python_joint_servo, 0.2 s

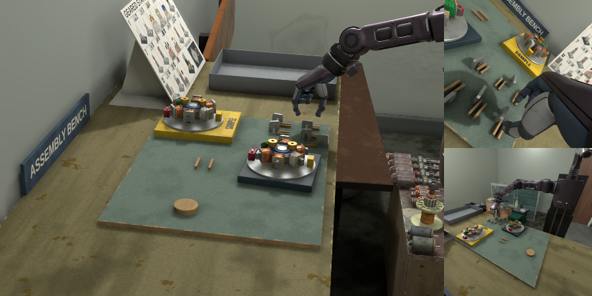R joints 92 97 -112 87 111 -37 -30, 391 -514 58, -1 3 -100, 99 14 0, 22, tips 13 16 104, 13 63 105, 5 37 62, -8 34 55, -18 32 50. Torso joints 674. Base. Camera 245 1136 734, 19 -88 -43, -97 -22 3
arm.servo_j([1.606, 1.686, -1.947, 1.515, 1.932, -0.645, -0.518])
arm.gripper.move(0.022)
arm.move_thumb(0.013, 0.016, 0.104)
arm.move_index(0.013, 0.063, 0.105)
arm.move_middle(0.005, 0.037, 0.062)
arm.move_ring(-0.008, 0.034, 0.055)
arm.move_little(-0.018, 0.032, 0.050)
torso.move(0.674)
base.move(0.000, 0.000, 0.000)

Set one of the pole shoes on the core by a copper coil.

arm.servo_j([1.578, 1.707, -1.922, 1.581, 1.774, -0.598, -0.340])
arm.gripper.move(0.021)
arm.move_thumb(0.013, 0.015, 0.104)
arm.move_ring(-0.009, 0.034, 0.055)
arm.move_little(-0.018, 0.032, 0.049)
